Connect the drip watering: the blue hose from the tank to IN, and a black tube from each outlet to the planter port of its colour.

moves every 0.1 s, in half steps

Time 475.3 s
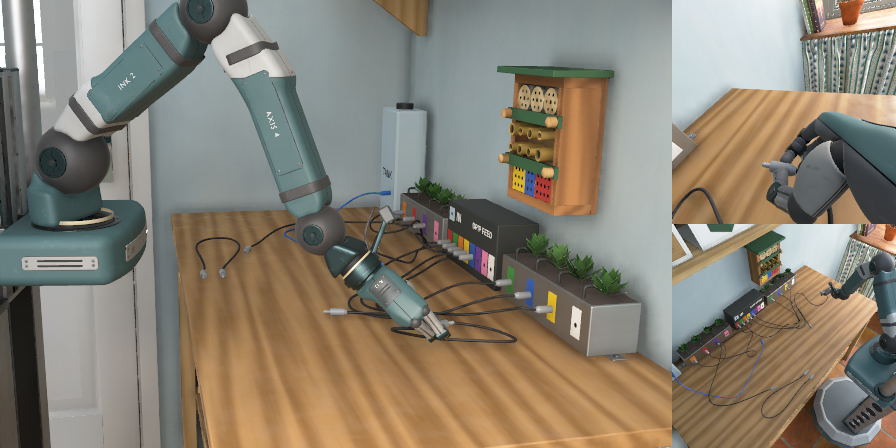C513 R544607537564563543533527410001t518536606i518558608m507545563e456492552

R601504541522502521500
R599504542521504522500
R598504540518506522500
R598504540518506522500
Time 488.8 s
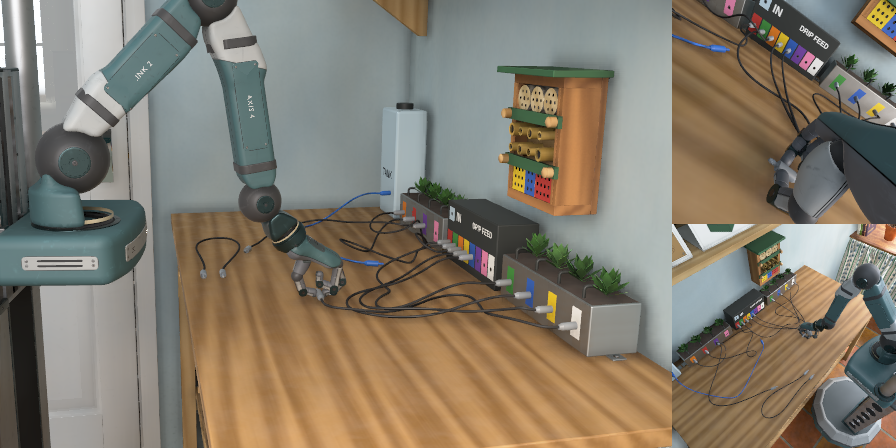C513 R494621614499598520599499511002t517535605i518557608m506545563e448485590

R482502537546540502500i501494497
R485504533543536498500t501502500i501496498
R489508525535526497500
R493514517523516498500t501503499
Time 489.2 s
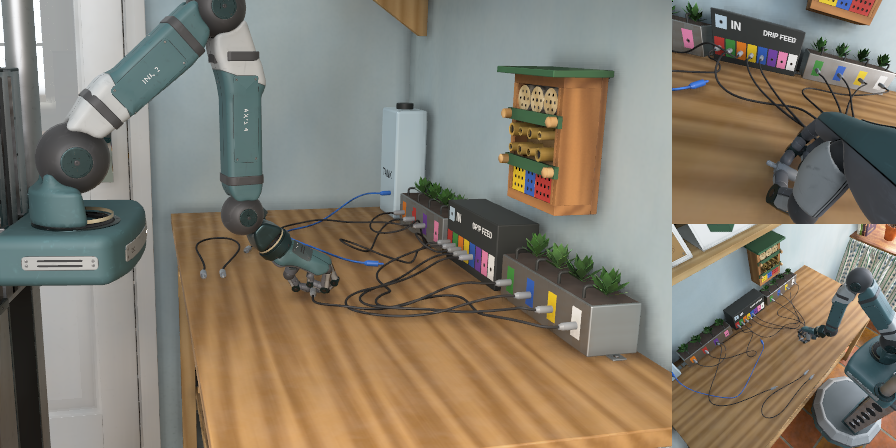C513 R492622622507588547599500486002t518534606i519557608m506545563e451490595

R496512508512508499500
hold
Rt500504498i500496498
R500504500500500500500t500505498
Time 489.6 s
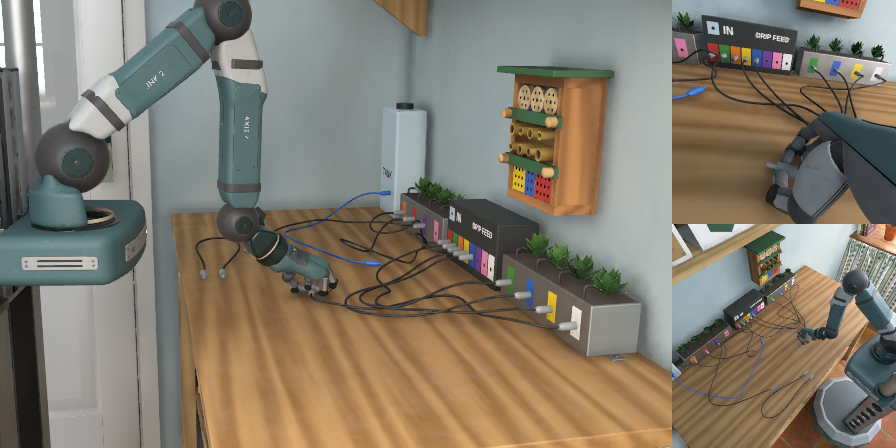C513 R491623623509585552598500482002t518534606i519557607m506545563e453492596

Ri501495497
Ri501495498
Rt500501499i500498499
Rt500499500i500501500
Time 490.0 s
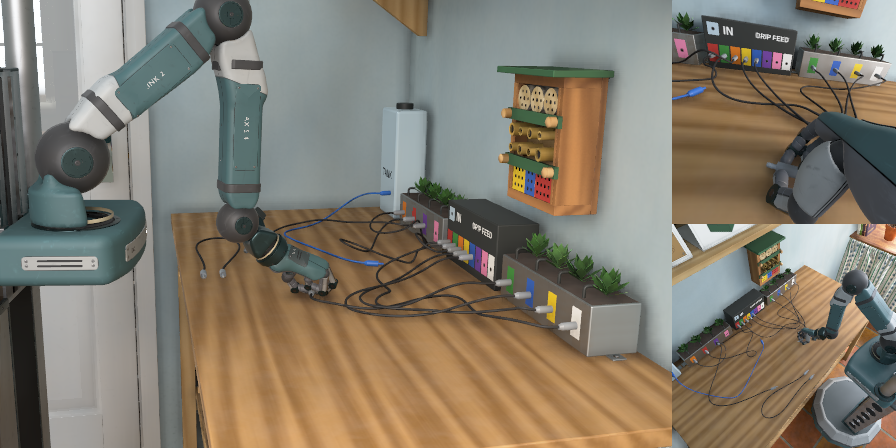C513 R491623623510585552598500482002t518534606i519557607m506545563e453492596

Rt500496501i499503500
Rt500494501i499505500
Rt499483501i498518500m500499505
Rt497477502i497524500m500498507
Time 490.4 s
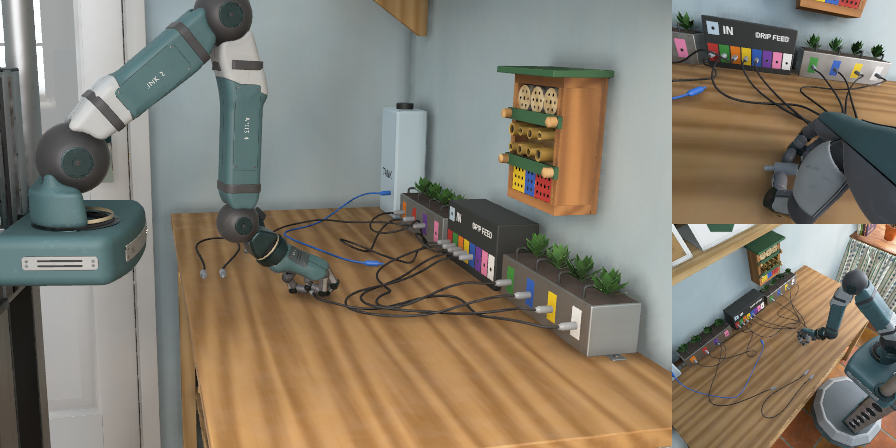C513 R491623623510585552598500482010t518529606i518564607m506544564e453492596

Rt495480502i497524499m500498508
Rt496486499i498517498m500500506
Rt496491499i499506500m500501504
R499504498i500495501m500501503
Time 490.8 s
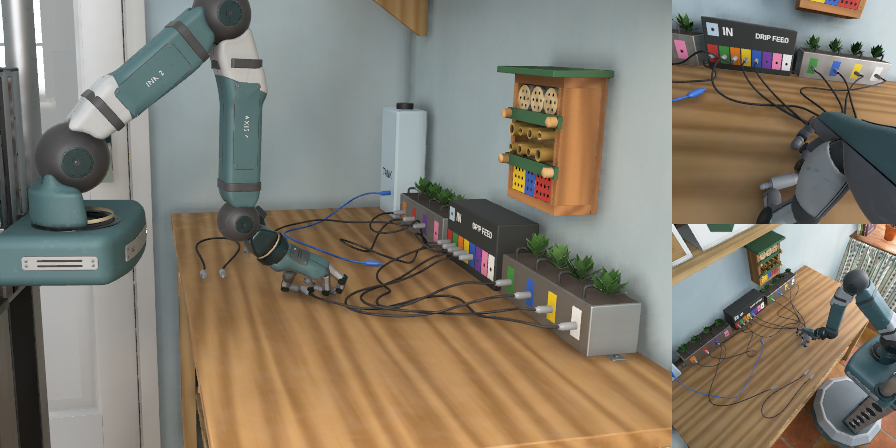C513 R491622623509585552598500482038t516513608i515588606m506543572e453491596

R499490498i501491502
R498476497t497496498
R500460497t500502498
R502452499t502506498
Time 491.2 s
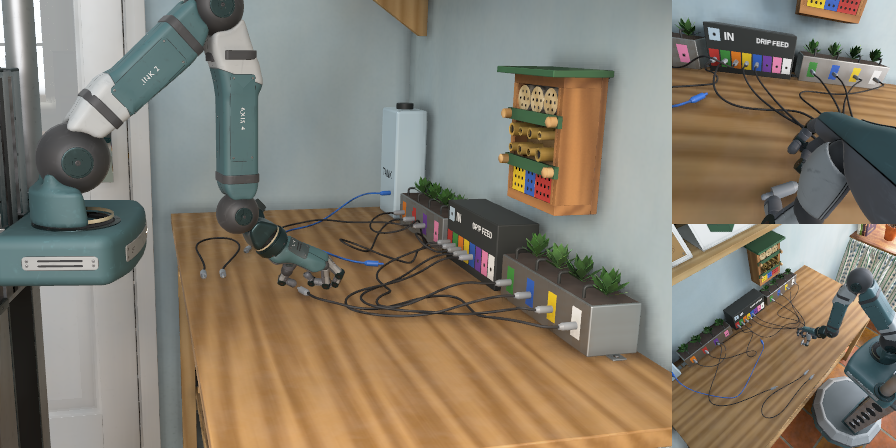C513 R491618623509585552598500482037t513509608i516579608m506544574e449487594

R502458499t503506499i500499500
R500468500
R500482500
R500492500
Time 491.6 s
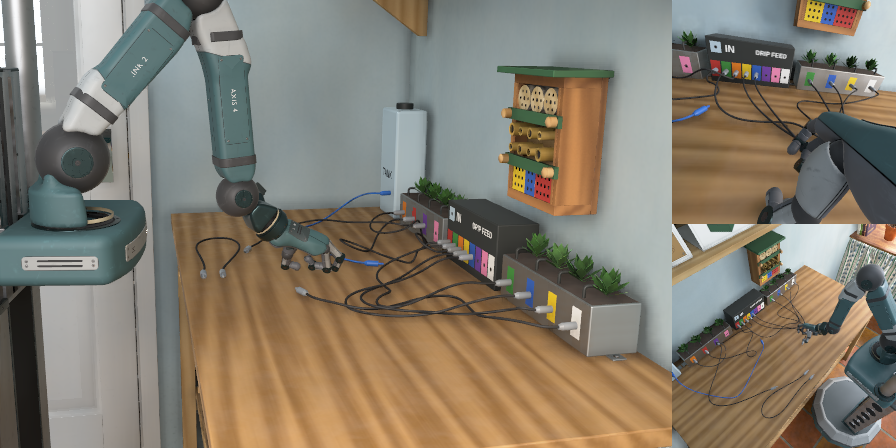C513 R491611623509585552598500482031t516515607i516578608m506544574e442481591

hold
hold
hold
hold
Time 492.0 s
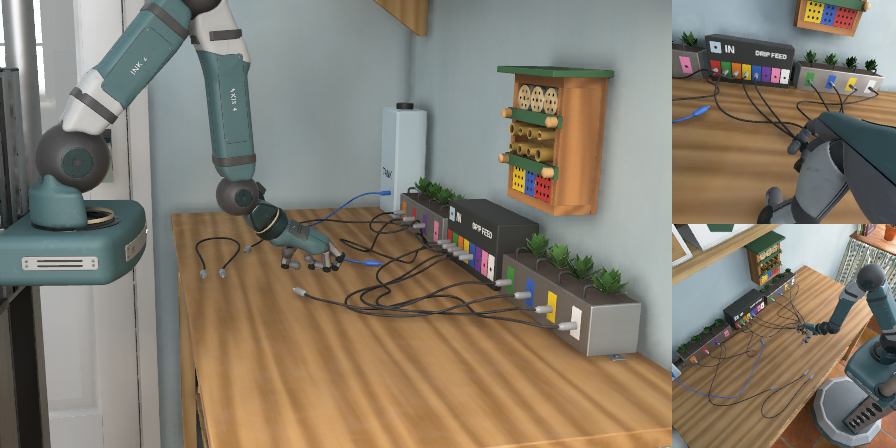C513 R491611623509585552598500482031t516515607i516578608m506544574e442481591

hold
hold
hold
hold
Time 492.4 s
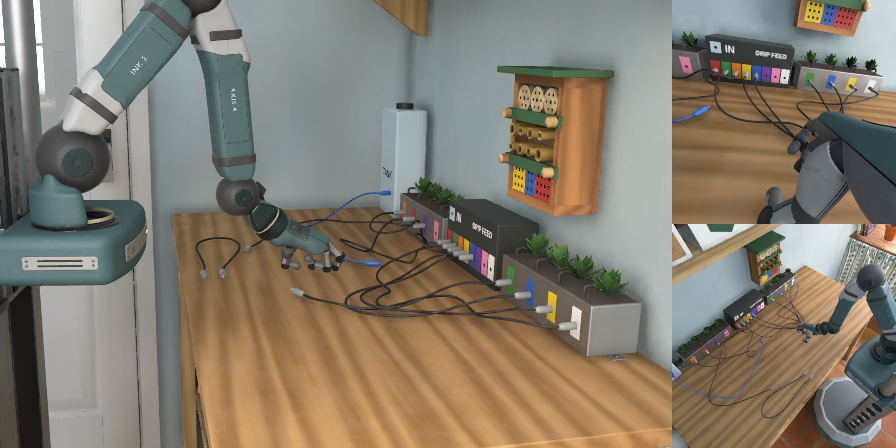C513 R491611623509585552598500482031t516515607i516578608m506544574e442481591

hold
hold
hold
hold
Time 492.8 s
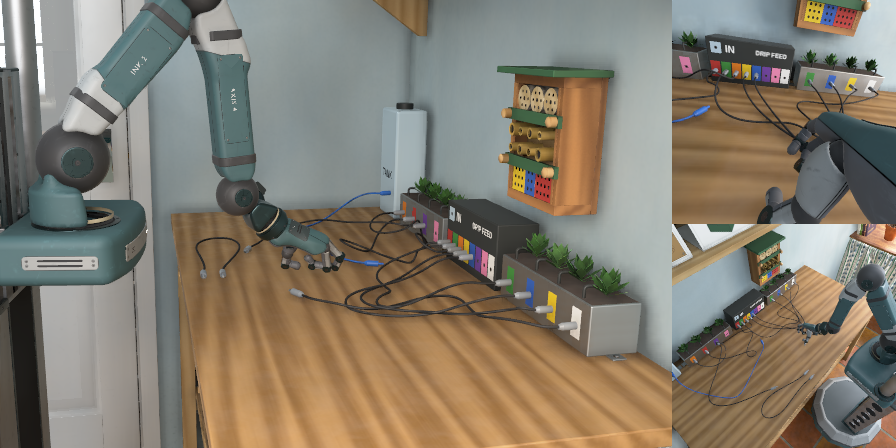C513 R491611623509585552598500482031t516515607i516578608m506544574e442481591

hold
hold
hold
hold
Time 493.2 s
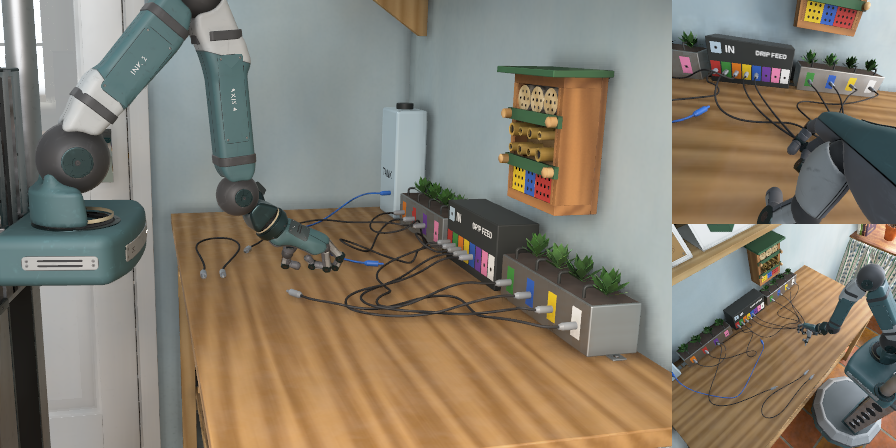C513 R491611623509585552598500482031t516515607i516578608m506544574e442481591

hold
hold
hold
hold
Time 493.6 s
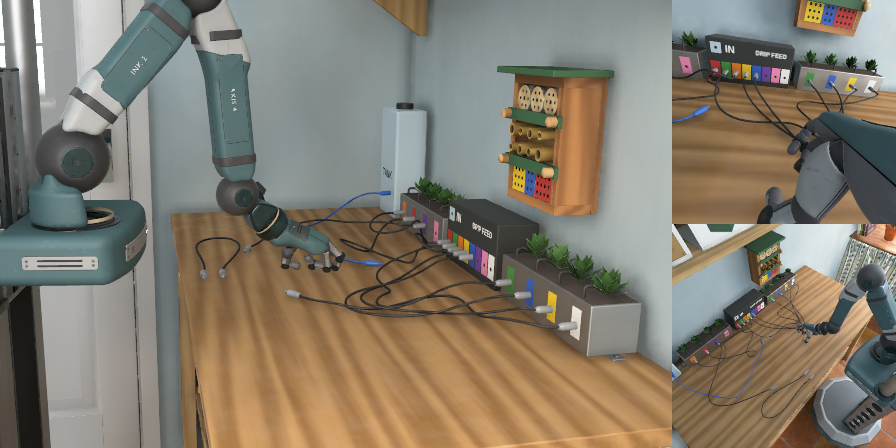C513 R491611623509585552598500482031t516515607i516578608m506544574e442481591

hold
R500496500t500501500i500499500
R507476503t501512499i501488500
R513454501
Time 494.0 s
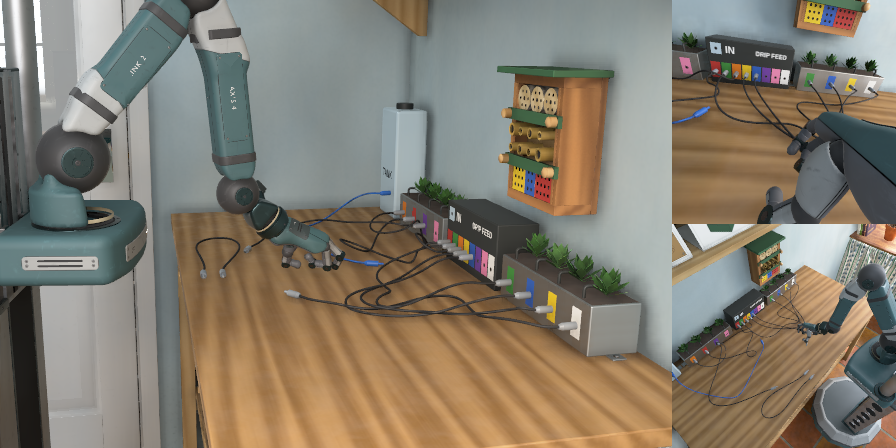C513 R492609623509585552598500482028t516517607i516576608m506544574e441480590

R518438480498506501500t501511499i501490500
R521434453498514504500t500500499i500500499
R526444427499520506500t500497500i500498500
R529458410497524507500t500497500
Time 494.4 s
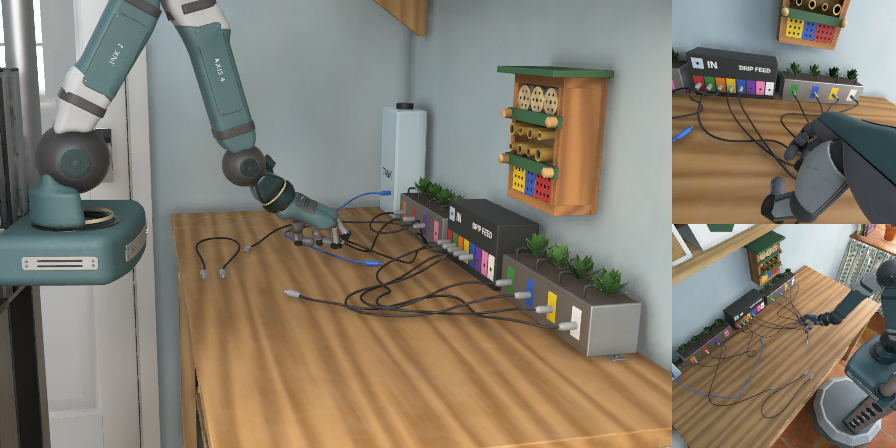C513 R496596615512586550596502474016t517525606i517568607m506544574e429472582

R530466402497526507500i501493499m500500498
R531466399497526507500t500504500i500499500m500500501
R527466397497526507500t500501500i500499500m500500501
R526468395497526507500t500505499i500498499m500500499
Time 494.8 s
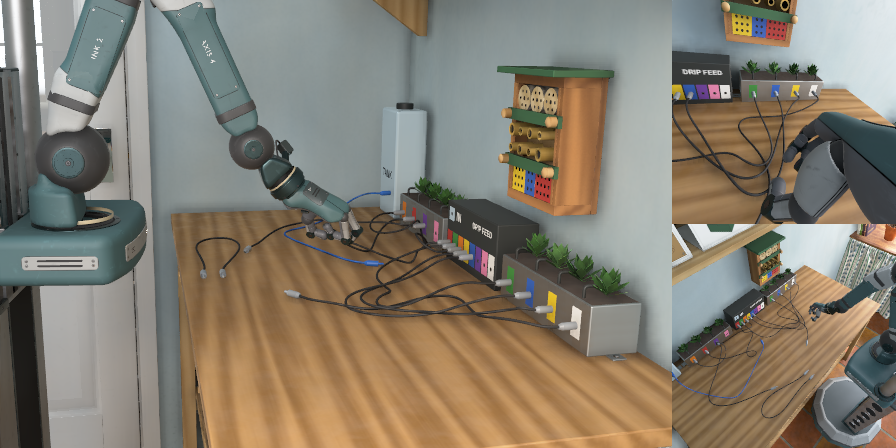C513 R502589595517587546590506456013t517526606i518565607m506543574e421468574

R525470401497524507500t500500499i500499500m499500500
R526472410499522506500t501504499i501497499m500500498
R524476426498518504500t501501501i500503501m500500501
R518482443498512504500
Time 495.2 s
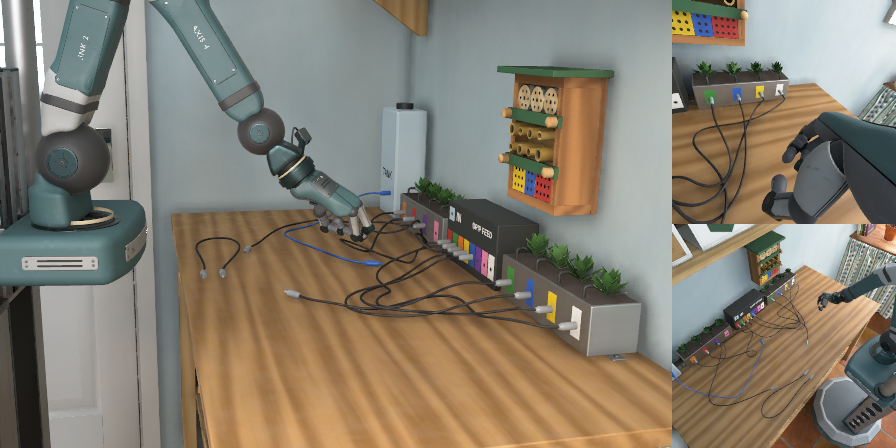C513 R507583578520588543582509443010t517529606i518563607m506543573e417467570

R508492467498506501500
R502498486m500500501
hold
hold
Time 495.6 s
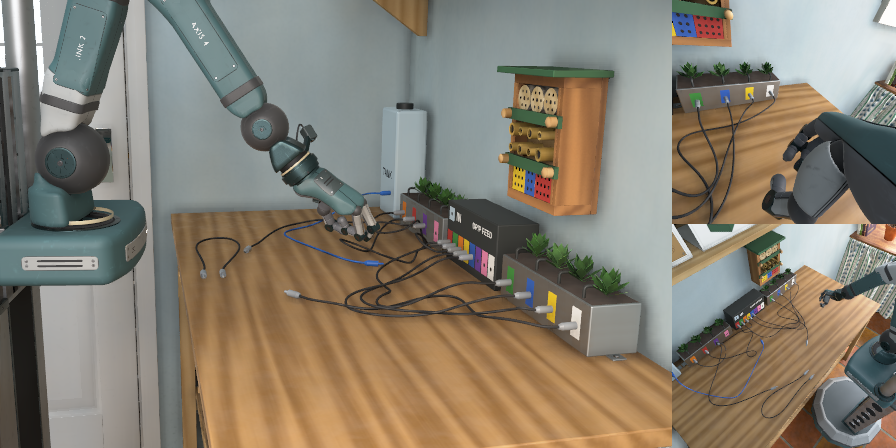C513 R508582574521588542580509441011t518529607i518566608m506543574e416467569

hold
hold
B496500500
B486500500
B472500500
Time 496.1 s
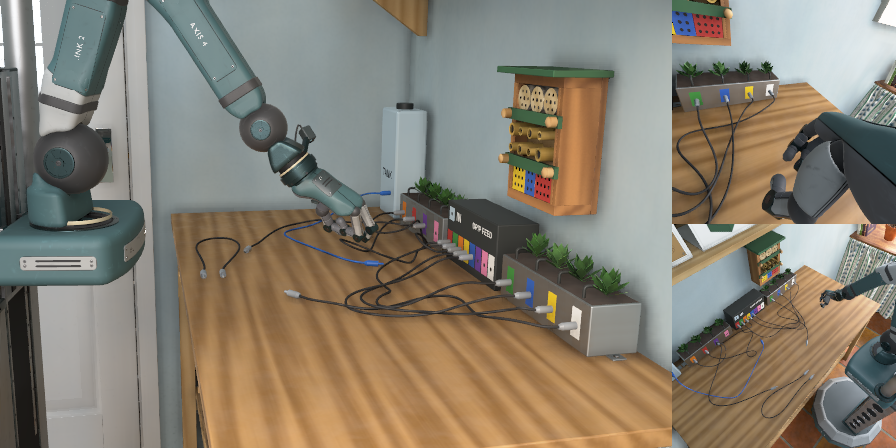C513 R507582574520589542580510441011t518529607i518566608m506543574e414467569

B457500500
B447500500
B440500499
B438500499
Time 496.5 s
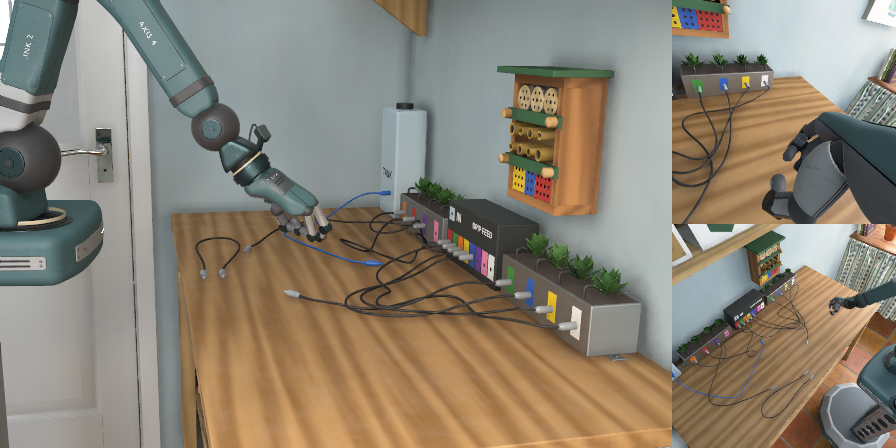C513 R486582572521589542580509441011t518529607i518566608m506543574e394467567

B441500499
B449500500
B460500500
B473500500
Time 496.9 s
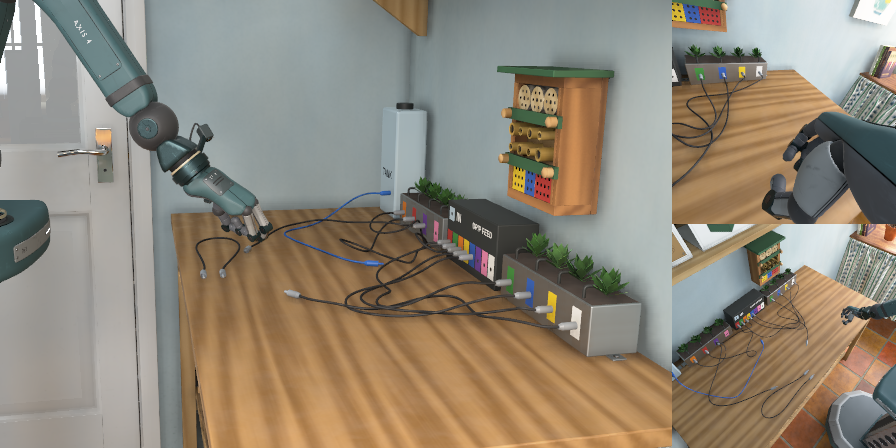C513 R464582570521588542580509440011t518529607i518566608m506543574e372467565

hold
R504502499 B498500504
B501500512
B500500522
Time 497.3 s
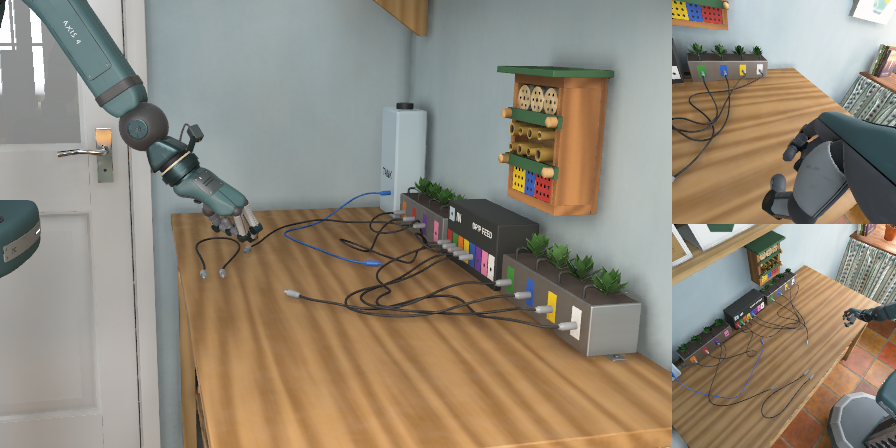C513 R461582571520589542580509441011t518529607i518566608m506543574e369467565

B500500532
B500500540
R501500502 B500500548
B500500555
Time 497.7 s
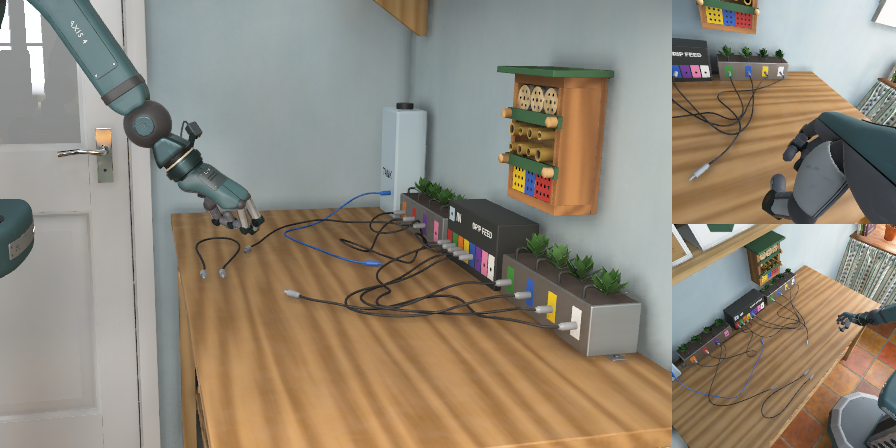C513 R460582585516589544586509451011t518529607i518566608m506543574e369467569

R498500501 B500500562
B500500568
B500500574
B500500578
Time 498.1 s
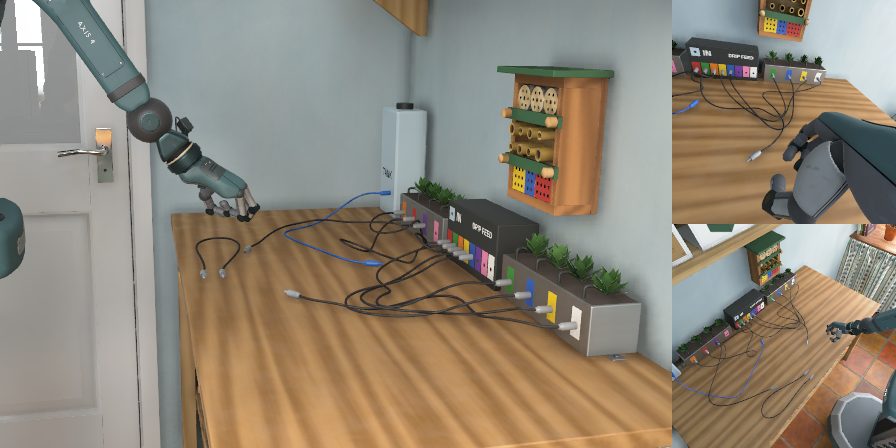C513 R453582609507588546594509468011t518529607i518566608m506543574e367467576

R498500501 B500500582
B500500583
B500500585
B500500586
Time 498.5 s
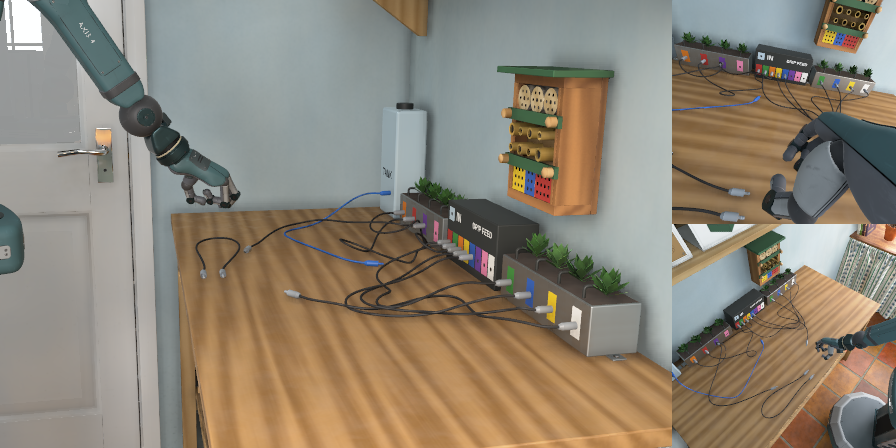C513 R439582637496588546599509492011t518529607i518566608m506543574e363467584

B500500586
B500500584
B500500582
B500500579
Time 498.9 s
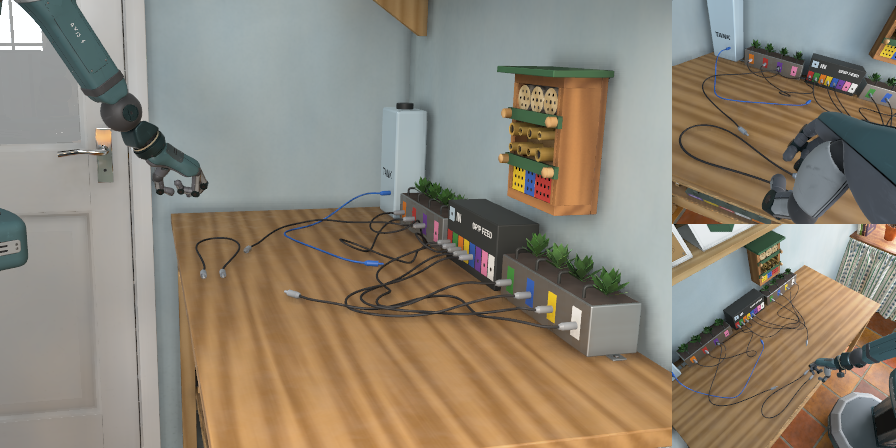C513 R418582660484588544598509516011t518529607i518566608m506543574e358467591

B500500573
B500500568
B500500562
B500500556
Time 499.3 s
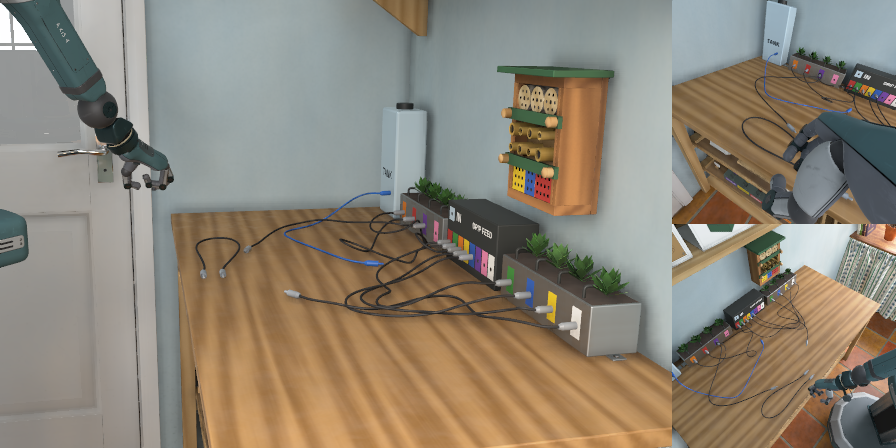C513 R399582674477588540594509534011t518529607i518566608m506543574e352467595

B500500548
B500500540
R503500500 B500500532
B500500523
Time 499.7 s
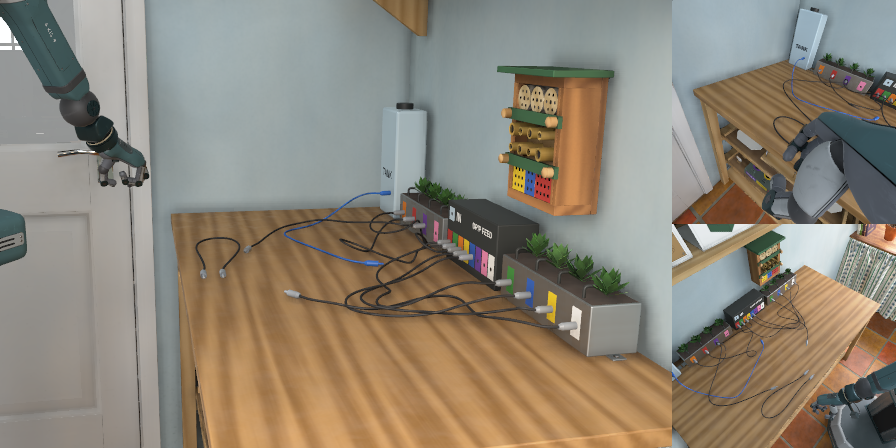C513 R383582682471588537588509547011t518529607i518566608m506543574e348467597

B500500513
R502500499 B502500503
B511500489
B526499473
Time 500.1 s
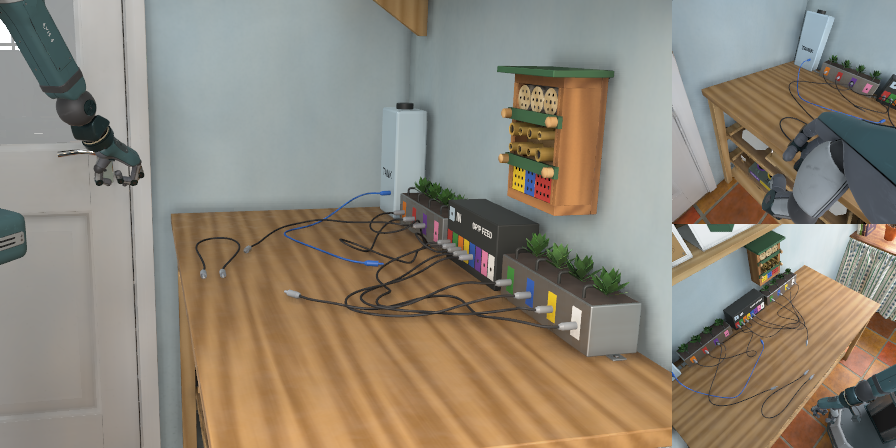C513 R382582684471588536587509548011t518529607i518566608m506543574e348467599

B541498456
R505502506498502501500 B552498446
B557497442
R502500499 B557497441
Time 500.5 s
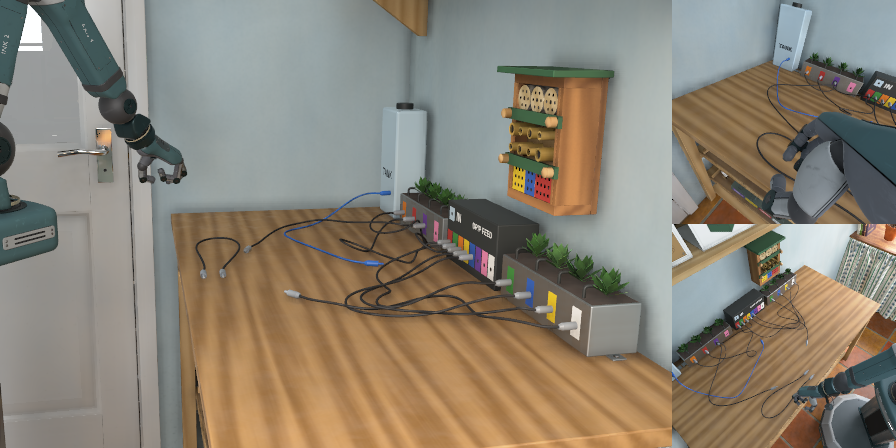C513 R407582694476588540593510534011t518529607i518566608m506543574e361467614

R502500499500500500500 B551497446
R500500500 B540498459
B525499475
B510500491
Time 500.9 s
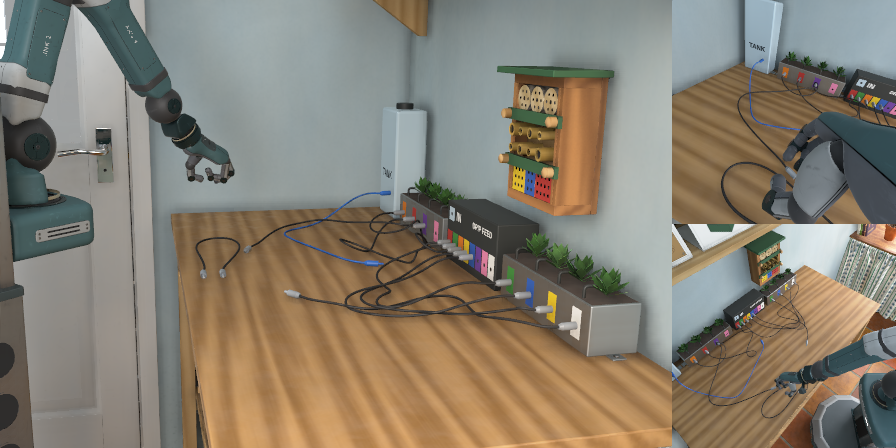C513 R430582700481588543597510522011t518529607i518566608m506543574e374467626

R496498498 B502500498
hold
B502500497
B504500496
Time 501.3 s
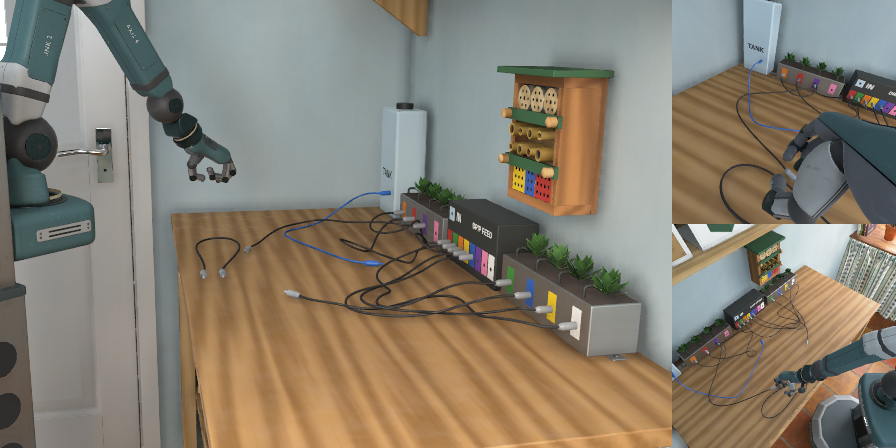C513 R430582700481588543597510522011t518529607i518566608m506543574e374467627

B505500494
B505500494
B506500493
B507500493
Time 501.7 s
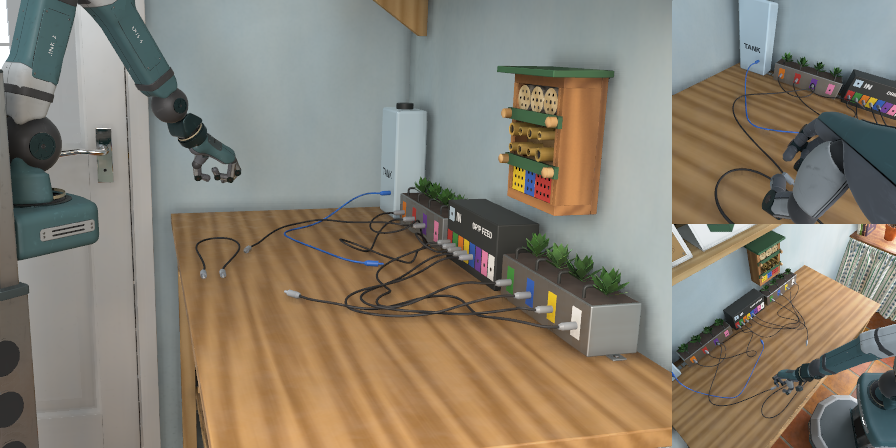C513 R433582701482588543597510520011t518529607i518566608m506543574e376467628

R500500500 B508500492
B508500491
B509500490
B510500490
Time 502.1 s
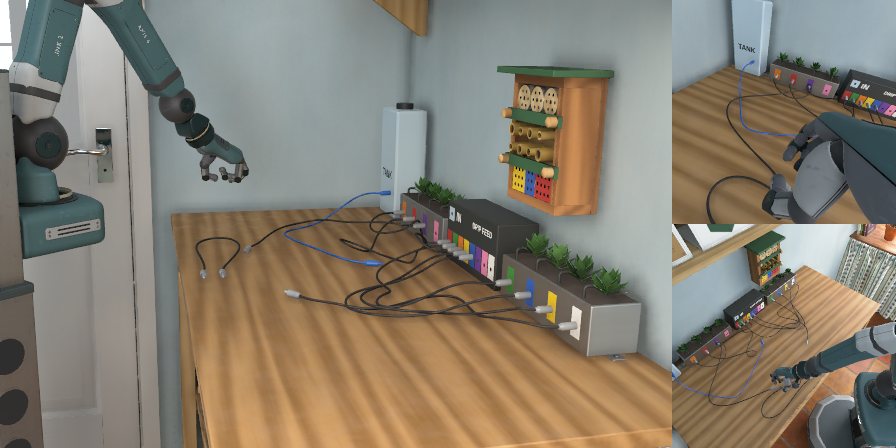C513 R438582701483588544598510518011t518529607i518566608m506543574e379467630

B511500490
B510500489
B510500489
B511500488
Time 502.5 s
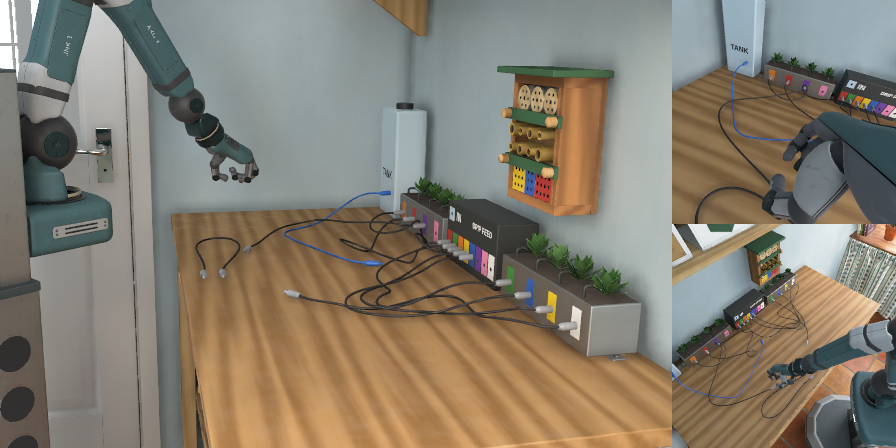C513 R443582702484588544598510515011t518529607i518566608m506543574e382467633

B512500488
B512499488
B511500489
B511500489
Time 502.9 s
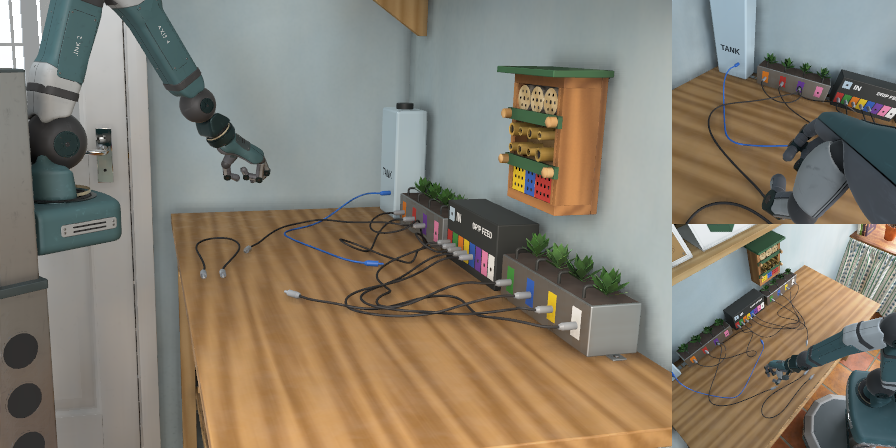C513 R450582703486588545599510511011t518529607i518566608m506543574e386467636

B511500489
B511499489
B510500489
B509500490
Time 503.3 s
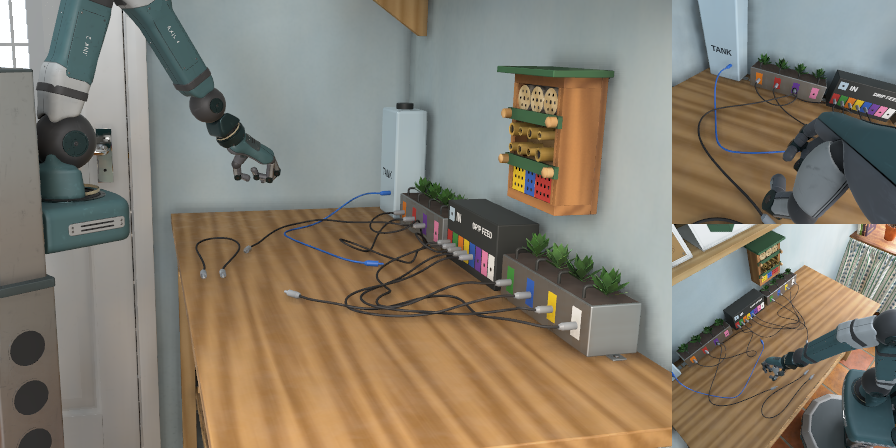C513 R456582703488588545599510508011t518529607i518566608m506543574e390467638

B509500491
B509500491
B508500491
B507500492
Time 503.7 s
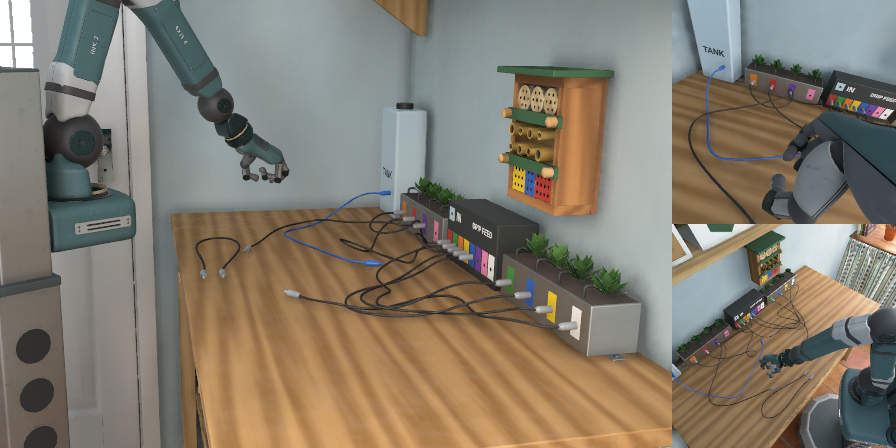C513 R461582703489588545599510505011t518529607i518566608m506543574e393467640

B507500493
B506500494
B505500495
B504500496
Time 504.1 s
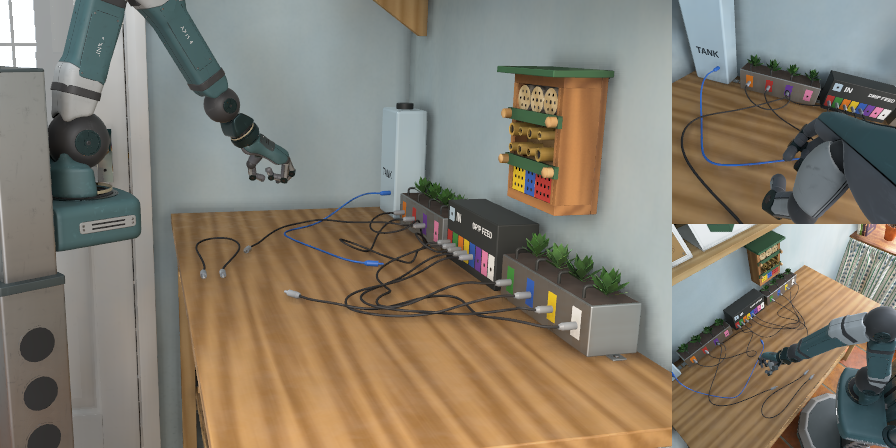C513 R464582703490588546599510504011t518529607i518566608m506543574e396467641

B503500497
hold
B501500499
hold
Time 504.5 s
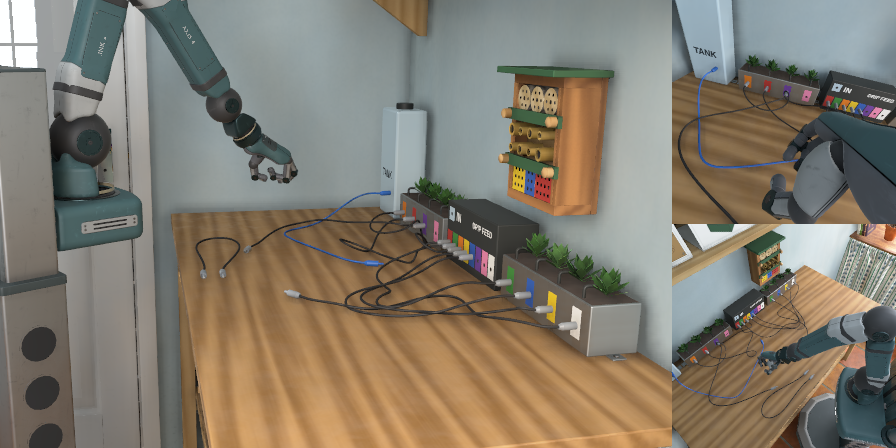C513 R465582703490588546599510503011t518529607i518566608m506543574e396467642

hold
hold
hold
hold
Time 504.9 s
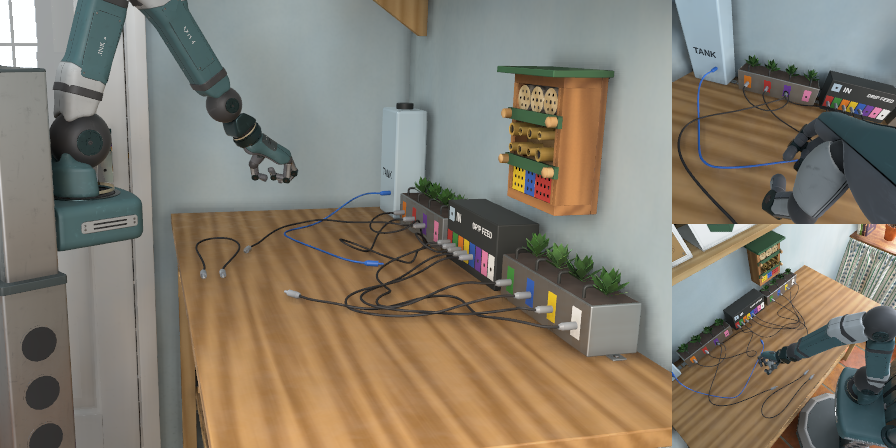C513 R465582703490588546599510503011t518529607i518566608m506543574e397467642

hold
hold
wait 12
R516508488489494498500t499493500i499506500
R534516478479486498500t497485505i497518507
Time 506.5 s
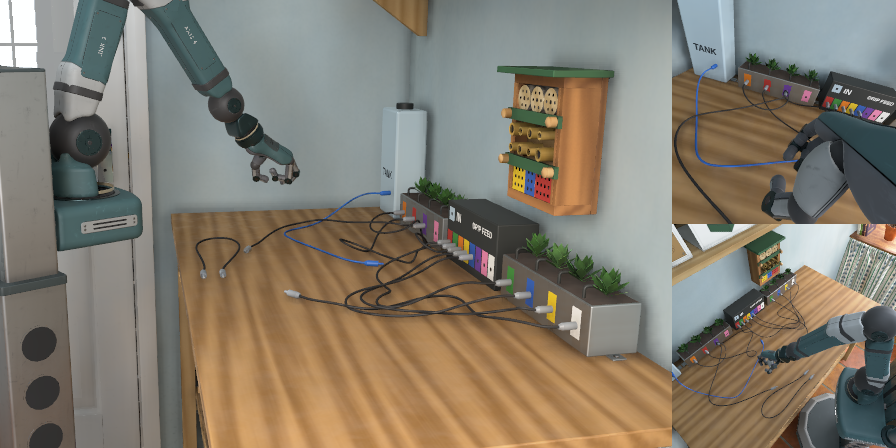C513 R467583702489591541599509505015t517526607i517569608m506543574e397467642

R552522465469478498500t498480513i498525517
R563526457464472498500t499479517i498518516
R571528451462468498500t502486513i500508509
R578530447463466500500t500492506i500502502
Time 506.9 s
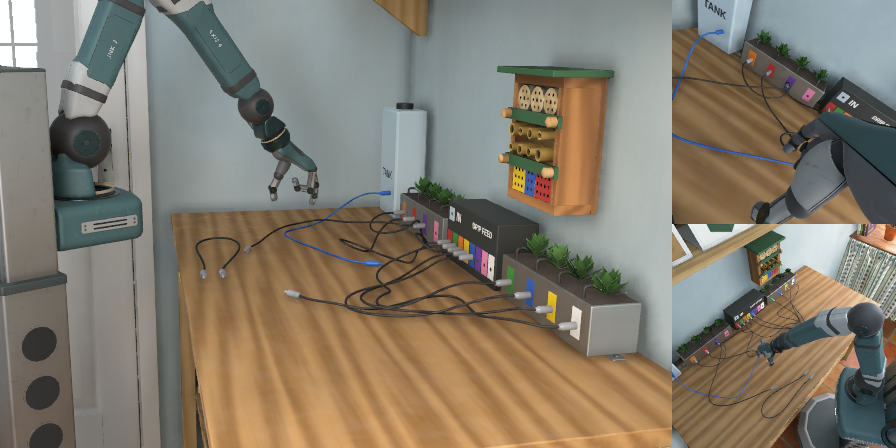C513 R480589692484598514597512523049t517503624i515590625m506543574e407470645

R584532442468470503500t499497501
R589536439472478505500
R592538439481488504500
R592540439488498501500
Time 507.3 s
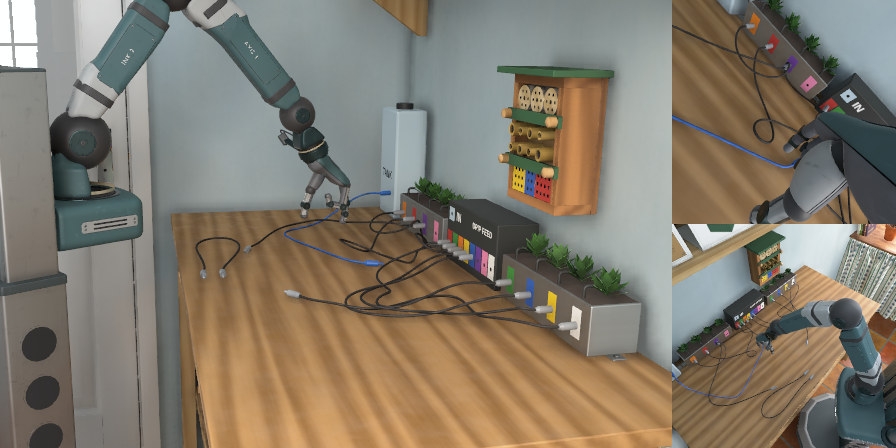C513 R498597680480598494592520533052t515501624i515592625m506543574e422477647

R586540441494508499500
R579538446499514498500
R565530456500512500500
R548522468500508500500
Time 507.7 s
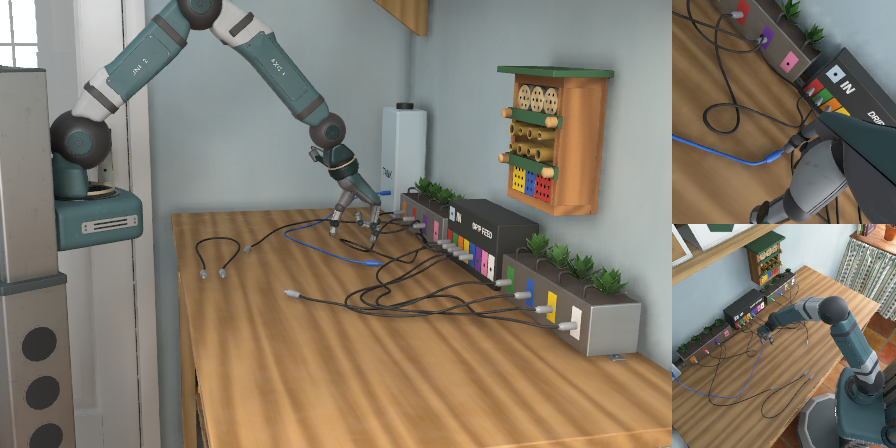C513 R512603671479598494594521526052t515501624i515592625m506543574e434486645

R526512481500504497500
R509504491500502497500
hold
hold
hold
